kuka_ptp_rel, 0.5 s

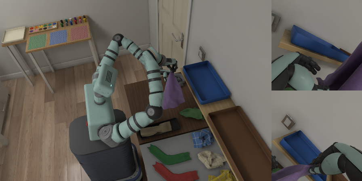R joints 128 37 -49 75 122 -141 114, 514 -16 1329, 17 0 -98, 98 0 17, 0, tips 13 36 105, 19 42 106, 3 40 106. L joints 131 73 -120 117 120 16 67, 538 49 1147, 0 -97 -24, -100 0 0, 38, tips 13 -14 104, 18 -64 105, 3 -65 105. Torso joints 203. Base. Camera 180 -884 2262, 8 64 -76, 97 -22 -9

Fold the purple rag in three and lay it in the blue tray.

L: PTP_REL {A1 1.41, A2 -3.70, A3 -2.47, A4 -0.31, A5 2.88, A6 3.28, A7 -3.26}
L: GRIP(37.8)
